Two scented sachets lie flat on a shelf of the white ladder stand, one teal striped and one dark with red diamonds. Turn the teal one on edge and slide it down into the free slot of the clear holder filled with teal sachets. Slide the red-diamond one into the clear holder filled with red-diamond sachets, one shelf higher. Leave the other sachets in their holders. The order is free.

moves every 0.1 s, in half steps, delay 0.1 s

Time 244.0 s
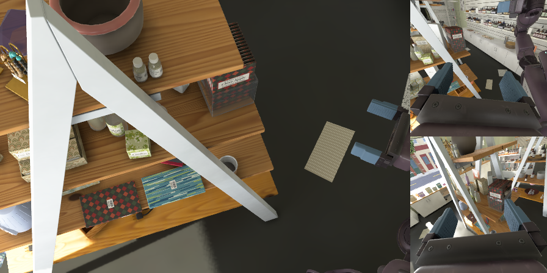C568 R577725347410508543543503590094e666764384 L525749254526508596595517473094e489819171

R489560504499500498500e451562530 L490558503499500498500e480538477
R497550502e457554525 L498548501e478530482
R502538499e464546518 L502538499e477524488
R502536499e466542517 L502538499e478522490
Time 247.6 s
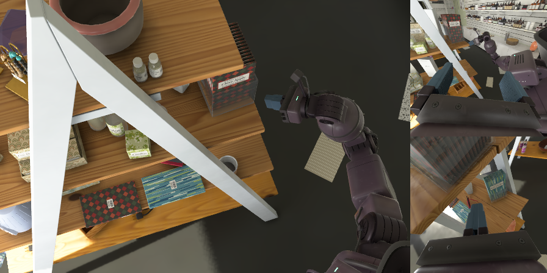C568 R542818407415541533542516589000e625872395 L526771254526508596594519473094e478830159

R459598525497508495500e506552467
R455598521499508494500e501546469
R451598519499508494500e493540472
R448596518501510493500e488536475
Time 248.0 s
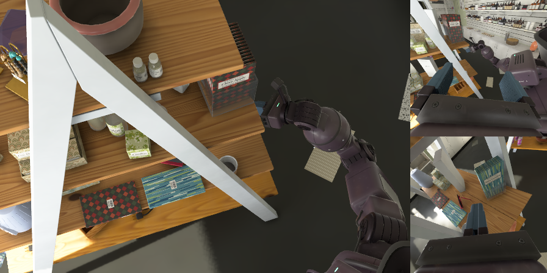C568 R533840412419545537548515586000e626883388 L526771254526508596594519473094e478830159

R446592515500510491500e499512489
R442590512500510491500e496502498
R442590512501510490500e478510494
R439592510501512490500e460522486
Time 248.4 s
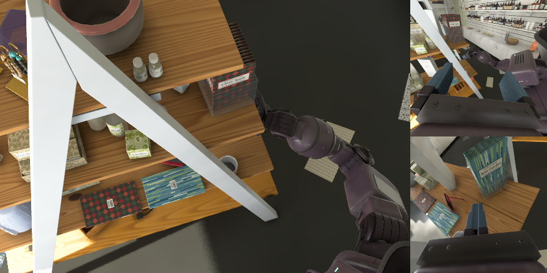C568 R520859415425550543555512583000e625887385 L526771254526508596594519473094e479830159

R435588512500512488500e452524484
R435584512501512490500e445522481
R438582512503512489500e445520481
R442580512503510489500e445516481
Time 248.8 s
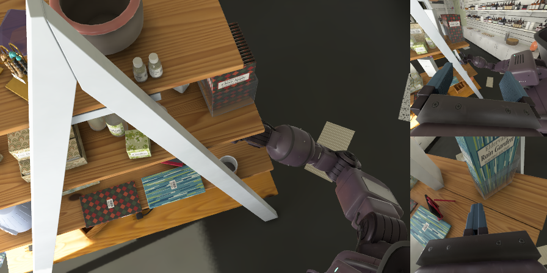C568 R507879417433556549563506578000e615892381 L526771254526508596594519473094e478830159

R451566512501510490500e451512482
R466546508501508493500e463508487
R478528506502506496500
R489516504
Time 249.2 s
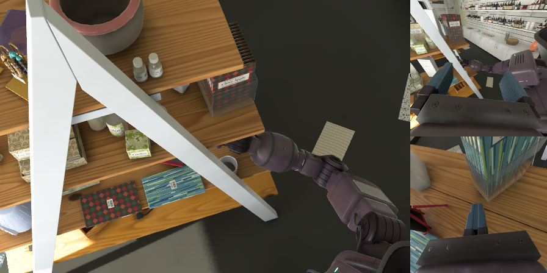C568 R497891419440559554568501574000e605894378 L526771254526508596594519473094e479830159

R497502502500500500500
R500498500
hold
R498504504
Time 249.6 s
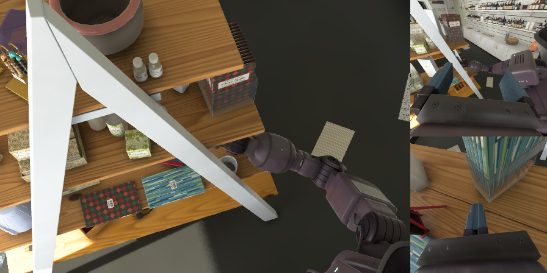C568 R496893419441559555568500573000e603895377 L526771254526508596594519473094e478830159

R491514517
R484522525
R482526529
R486522529
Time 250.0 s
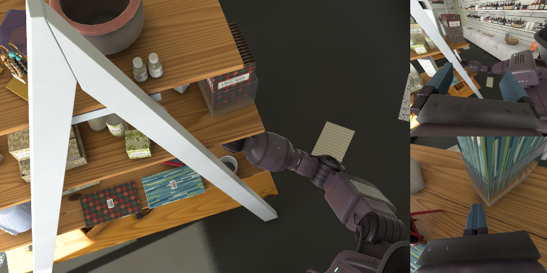C568 R494896423441559555568500573000e602894377 L526771254526508596594519473094e478830159

R497512523
R507504517
R512502516
R512502516
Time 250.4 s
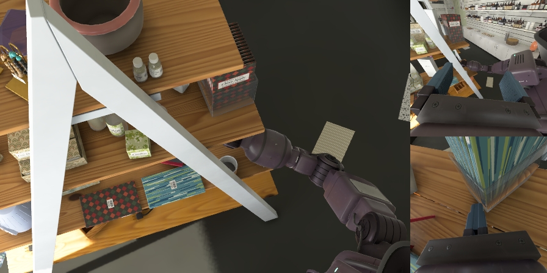C568 R493898427441559555568500573000e601893378 L526771254526508596594519473094e478830159

R512502516
R513500515e508500502
R513500515e508500502
R513500515e509498504
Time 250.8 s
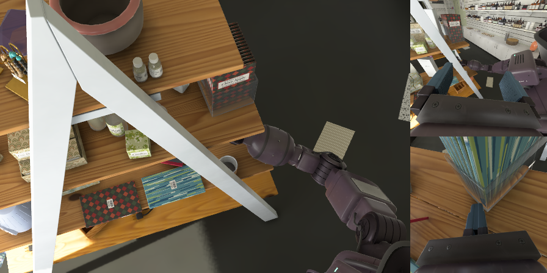C568 R496899430441559555568500574000e603892379 L526771254526508596594519473094e478830159

R513500518e508496507
R512500521e507494505
R509498520e506494506
R511494515e507494505
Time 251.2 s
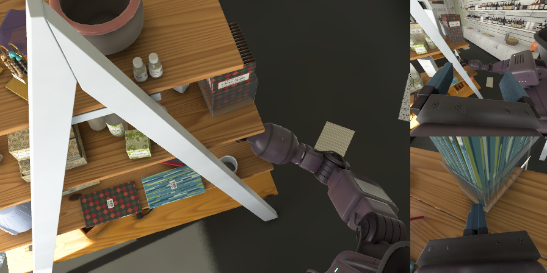C568 R499899432441559554568500574000e606892380 L526771253526508596594519473094e478830159

R513484499e512498505
R518474483e517500502
R522468469e522502499
R523472464e523504496
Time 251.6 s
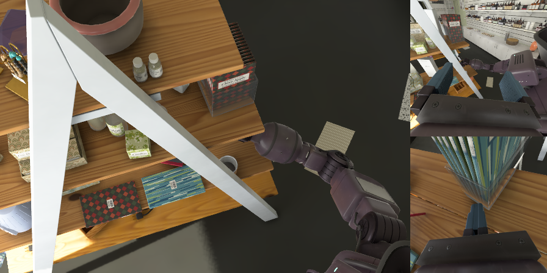C568 R503895430441559555568500573000e609892381 L526771254526508596594519473094e478830159

R521480468e520504498
R514484476e513504499
R507492489e507502501
Re502500499
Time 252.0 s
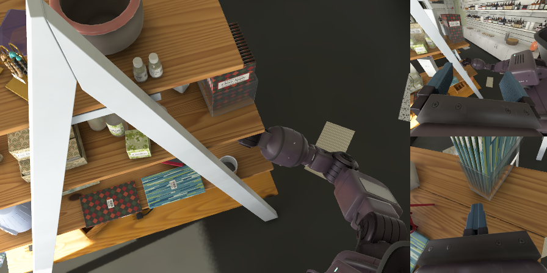C568 R507890424441559555568500573000e613893380 L526771254526508596594519473094e478830159

R500500500 L500500500
hold
R500500500500500500530
R503496501501504502500
R509490500504510507500
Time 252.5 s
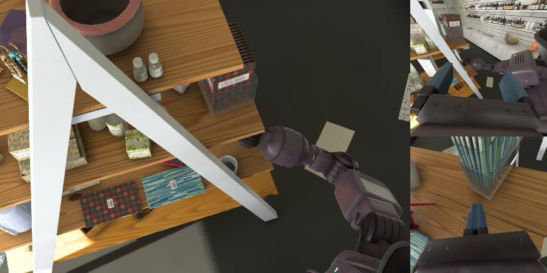C568 R507890424441559555568500573000e613893380 L526771254526508596594519473094e479830159

R514482497506516515500
R520478495508522518500
R524476493509524520500
R527476491511526524500e501538458
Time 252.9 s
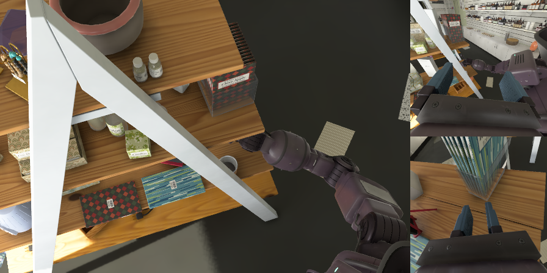C568 R510887424442551564576504565030e614896377 L526771254526508596594519473094e479830159

R530476488511528524500
R531478485509528525500
R532478484509526525500
R534480478509526525500
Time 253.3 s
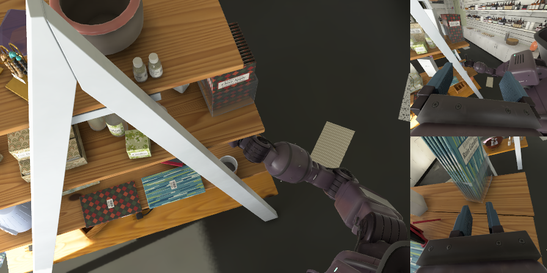C568 R516882422449537578586514550030e615904368 L526771254526508596594519473094e478830159

R534484474509526525500
R534486471509526525500
R537488468509526525500e493534435
R540488461509526527500
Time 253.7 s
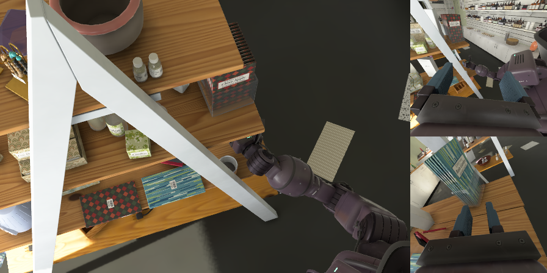C568 R524878417459523588590528534030e615911357 L526771254526508596594519473094e478830159

R540492454509524527500
R538494449509524527500
R535498441509522527500
R535500432508522530500
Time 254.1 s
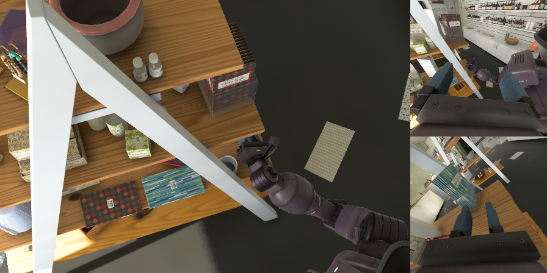C568 R533876407473511596587545519030e615917342 L526771254526508596594519473094e478830159

R532504422506520531500
R525508414507518533500
R516510406507516533500
R505512400507512533500
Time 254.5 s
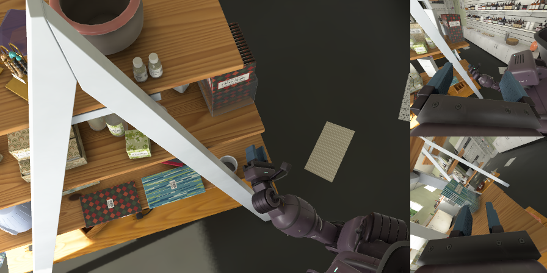C568 R540876391486501599577564510030e616922323 L526771254526508596594519473094e478830159

R492514397506510535500e499500425
R478514397505508536500e488498435
R464514401505506536500e474496446
R451514406502506536500e461494456
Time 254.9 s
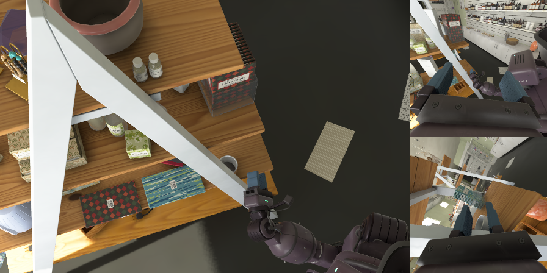C568 R540879369495495600558581507030e616922306 L526771254526508596594519473094e478830159

R435512415500504537500
R423510426500502537500e434492501
R414510443498500538500e424492520
R409510462496500537500e415486521
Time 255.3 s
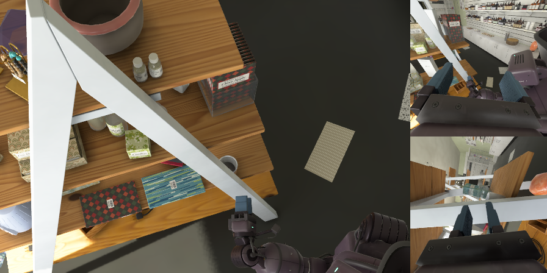C568 R527881351500494600534594506030e606921300 L526771253526508596594519473094e478830159

R410510475495500535500e413482517
R414508487495500531500e419478512
R430508498493500525500
R449504504494498517500
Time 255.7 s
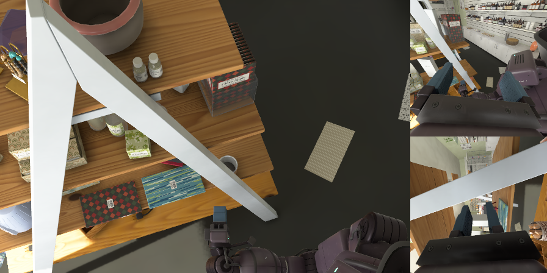C568 R509883344502497600508600502030e588917303 L526771254526508596594519473094e478830159

R474504503496498509500
hold
R498500501500500500500
hold
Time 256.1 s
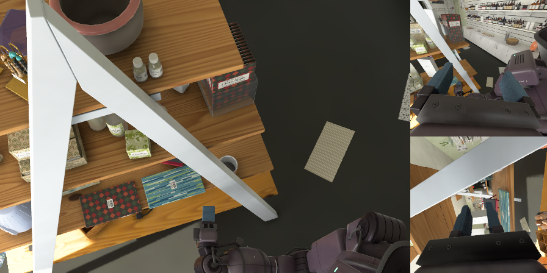C568 R502884344502500600500600500030e582915303 L526771254526508596594519473094e478830159

R501500502
R499512507
R497528515
R497544523
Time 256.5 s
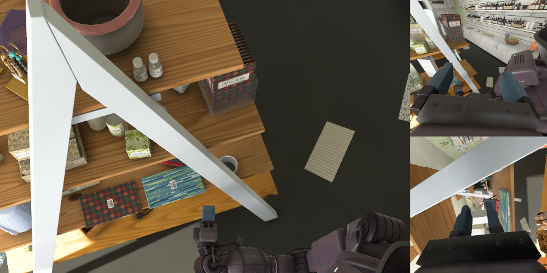C568 R501884345502500600500600500030e582915303 L526771254526508596594519473094e478830159

R497552527498500501500
R495554531
R495554531
R495546531
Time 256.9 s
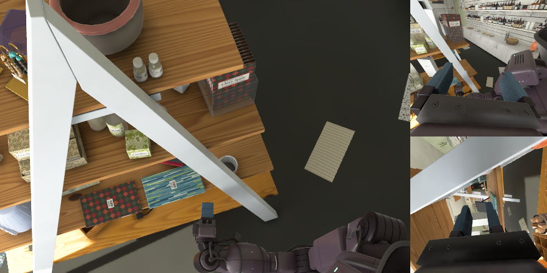C568 R500895350502501600499600499030e584916306 L526771254526508596594519473094e478830159

R495534528498498501500
R493522525
R493514525
R493508527
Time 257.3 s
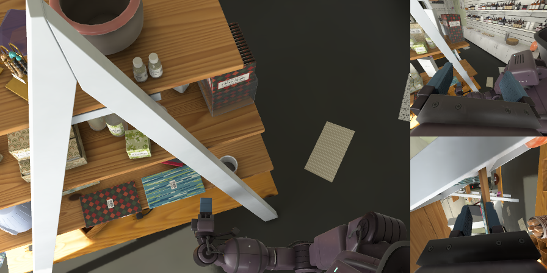C568 R499903356501501600499600499030e584916309 L526771254526508596594519473094e478830159

R493504527
R493502525
R492500523
R496500516
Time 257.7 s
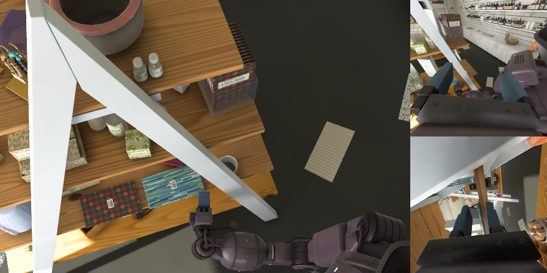C568 R497904362501501600499600499030e583916312 L526771254526508596594519473094e478830159

hold
R498500504500500500470
hold
hold
hold
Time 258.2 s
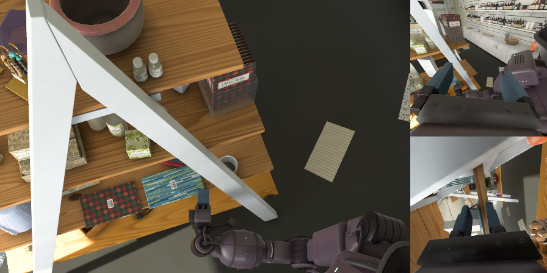C568 R497904363501502600499600498030e582915313 L526771254526508596594519473094e478830159

hold
hold
R500500504
hold
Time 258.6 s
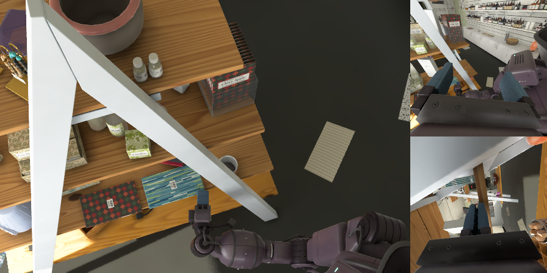C568 R497904363501502600499600498004e582915313 L526771254526508596594519473094e478830159

R501500502
R503496494
R507490484
R507482475
R507476475
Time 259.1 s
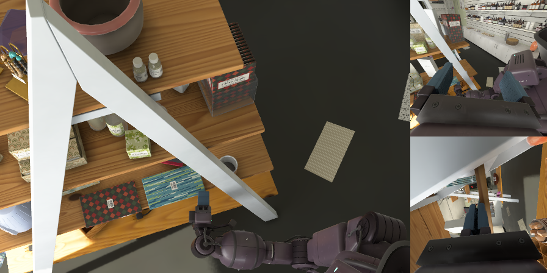C568 R497903362501501600499600499003e582916312 L526771254526508596594519473094e478830159

R506476478
R505482485
R502490492
hold
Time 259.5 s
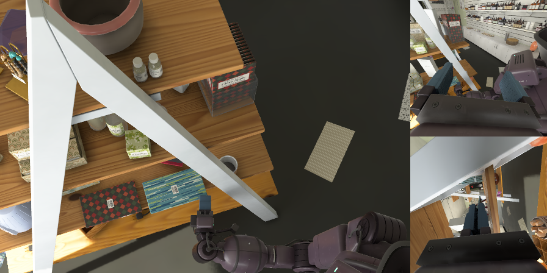C568 R499898358501502600499600498003e583916310 L526771254526508596594519473094e478830159

hold
R506496478
R514492455
R525488431502498496500
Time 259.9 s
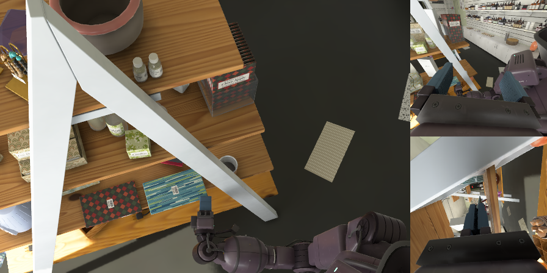C568 R499898356501501600499600499003e583916309 L526771254526508596594519473094e478830159

R538482416507494492500e540510473
R552482413512490484500e561518493
R564482418516484479500e573522523
R576488427518482476500e589522530
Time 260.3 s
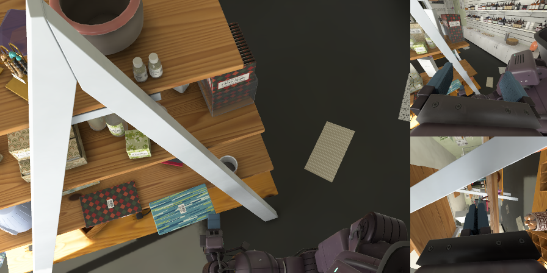C568 R507894339496497600505600503003e592918304 L526771254527508596594519472094e478830159

R583494439521480476500e602518525
R590500460524478482500e616512533
R595506485527476487500
R598506511528476493500
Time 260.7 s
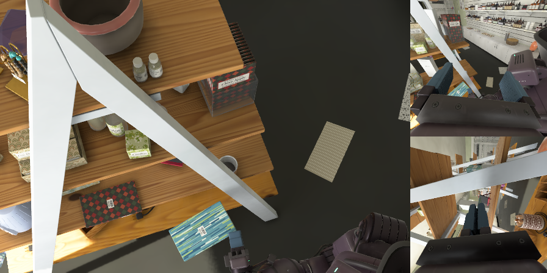C568 R525893326480485597519596519003e614922310 L526771253527508596594519472094e478830159

R599506529529478498500
R596502544530480499500e624464604
R594498552528480500500
R590492557527482503500
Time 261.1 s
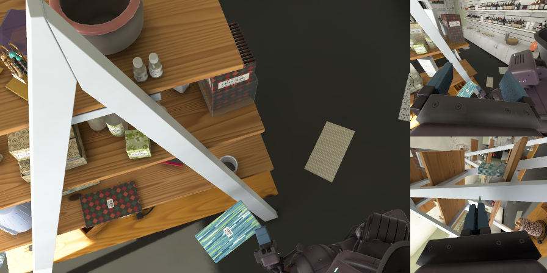C568 R546894332463466587517589542003e641918329 L526771254527508596594519473094e478830159

R587486561527484503500
R585482564526484501500e590410601
R583478565526484501500e580398600
R582474566526488501500e569392589
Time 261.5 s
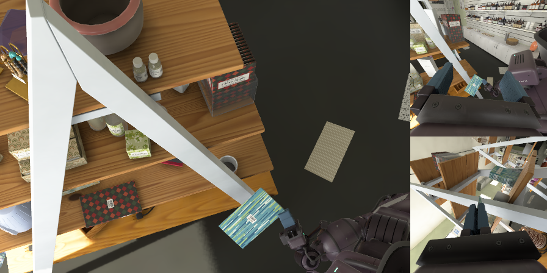C568 R565891345453450572509579561003e663902351 L526771254527508596594519473094e478830159

R578470568526490501500
R574464573526492497500
R570460575525494495500
R564456576525496495500e523368565
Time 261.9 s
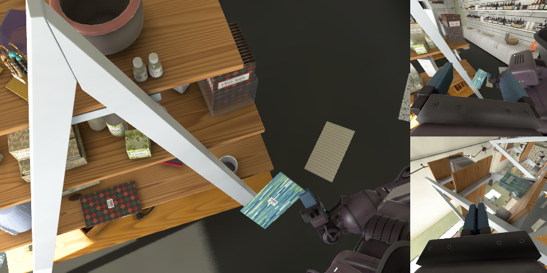C568 R581885360446437556503566575003e676876369 L526771254527508596594519473094e478830159

R555452581524500493500e512368558
R542446586520506491500e516384532
R529442587518510487500e520398514
R512440590516516484500e506404515 Le500500500
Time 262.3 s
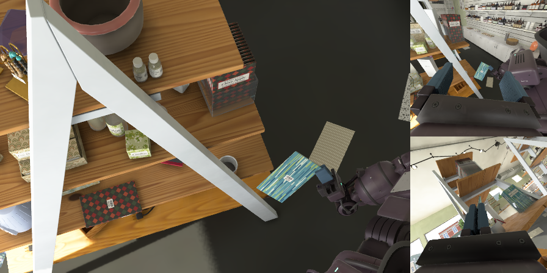C568 R593874377441432544505551586003e680848381 L526771254527508596594519473094e479830159

R493440594512522481500
R473446589507528480500
R457448582504532479500
R449454573503534480500e478470517
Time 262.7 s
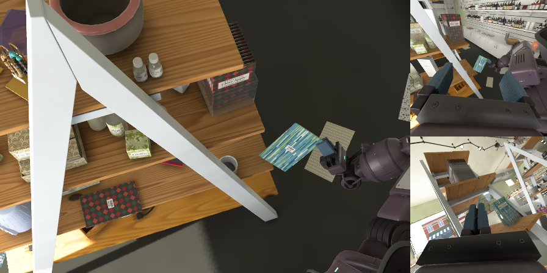C568 R591862396438437546523540588003e679829385 L526771254526508596594519473094e479830159

R439462567500534479500e469482522
R432468562496536481500e460496527
R430470556495536482500e449502531
R428474552495536482500e437494538
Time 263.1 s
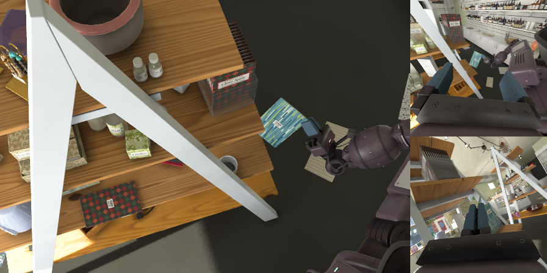C568 R578854410441446560549534580003e672824390 L526771254526508596594519473094e478830159

R427480549495534482500e421488543
R435486539496528484500e417474540
R451486530496522489500e435482528
R462486526497520490500e467516514 Le500500500
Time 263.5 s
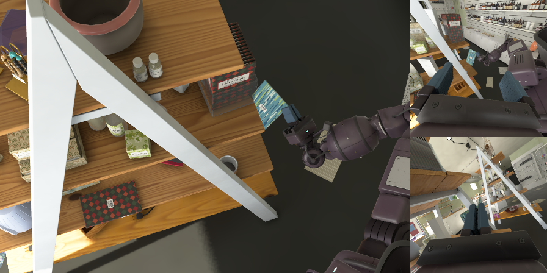C568 R563850419450455574570529565003e656821398 L526771254526508596594518473094e478830159

R459492525497520490500e488562507
R452494525497520490500e487590505
R448494523496520489500e479602503
R443494525495522487500e463610500
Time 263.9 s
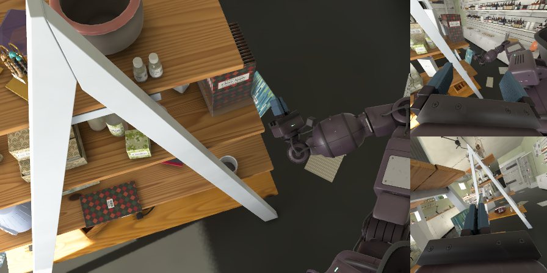C568 R553848425459460582581525553003e650831400 L526771254526508596594519473094e479830159

R436492529495526487500e442622496
R427492530494528485500e418630489
R419494532493530483500e395610489
R415496532495532482500e380572495
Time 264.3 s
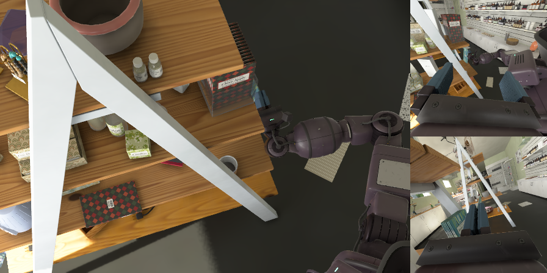C568 R539846430472467590592518536003e638857399 L526771254526508596594519473094e479830159

R420496529495530482500
R429496524494526485500
R445498517495520487500
R461500513497514490500
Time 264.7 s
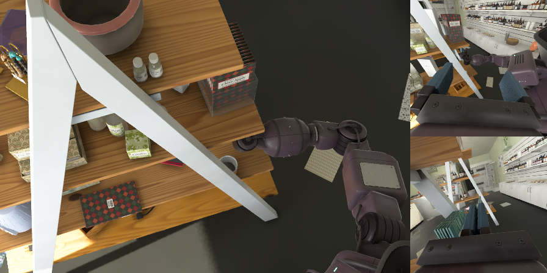C568 R522845436488473596599507514003e613867398 L526771254526508596594519473094e478830159

R481502506498508497500
hold
hold
hold
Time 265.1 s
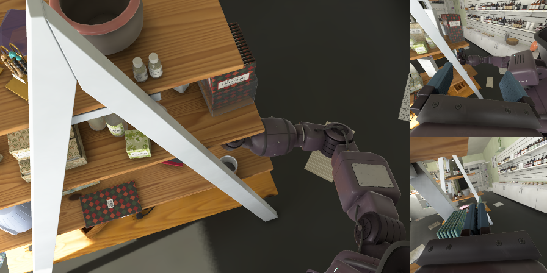C568 R516845437494475597600503507003e605868397 L526771254526508596594519473094e478830159

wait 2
R501500502
R504500502
hold
R500500500
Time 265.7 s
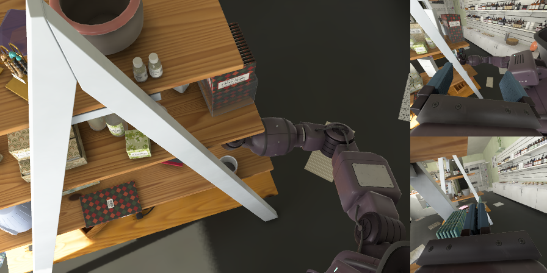C568 R517845438494475597600503507003e606868397 L526771254526508596594519473094e478830159

hold
hold
R496478493507500501500
R488454484514500501500
R480434477520500503500
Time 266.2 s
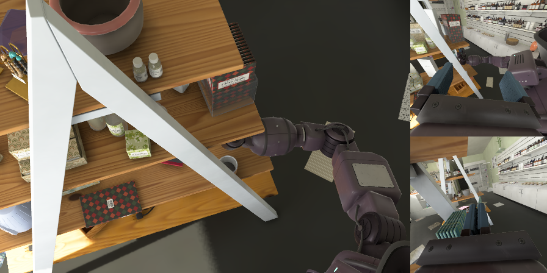C568 R516843437494473596600503508003e605868397 L526771254526508596594519473094e478830159

R473430476522498502500
R462450485519498501500
R453480494513500499500
R460502498510500501500
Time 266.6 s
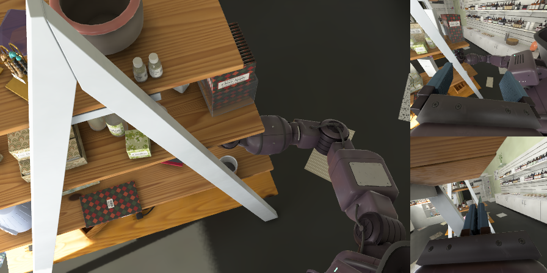C568 R510830433493460591600503509003e599864398 L526771254526508596594519473094e478830159

R473508497507500501500
R484510496507500501500
R488514495
R494520497
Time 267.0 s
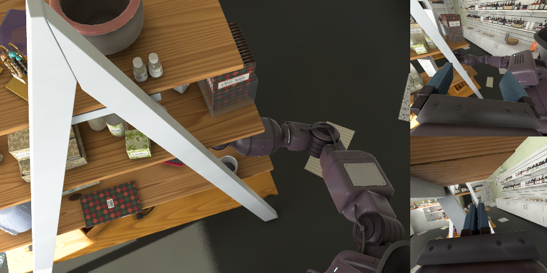C568 R504831432494454588600504508003e592865396 L526771254526508596594519473094e478830159

R500520496
R502516492
R501516490
R501518497497500499500
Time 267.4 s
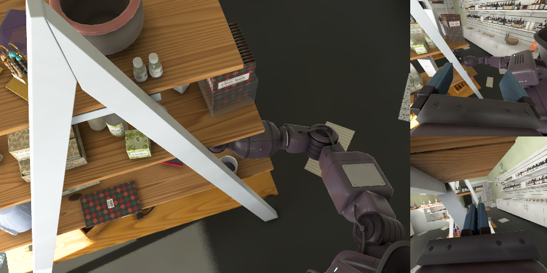C568 R503835431494453588600504509003e592867395 L526771254526508596594519473094e478830159

R501520506493500499500
R501520513488500500500
R499522519487500498500
R500524521488500500500
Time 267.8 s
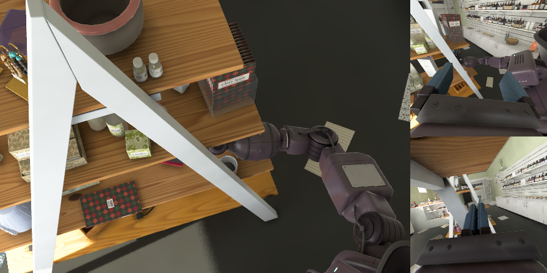C568 R503839432494457590600504508003e592869394 L526771254526508596594519473094e478830159

R503526521488498502500
R506534522487498505500e506504499
R507542521489500504500
R506538515493500504500
